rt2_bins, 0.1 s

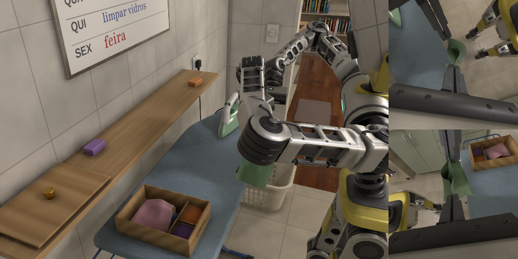R 332 -44 1131, -1 75 -66, 100 1 0, 2. L 348 40 1165, -9 -31 -95, -78 61 -13, 2. Base. Camera 236 941 1653, 30 -81 -50, -94 -33 -2

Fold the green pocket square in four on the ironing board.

0 128 127 129 123 128 127 248 127 128 127 125 130 138 248 128 128 128
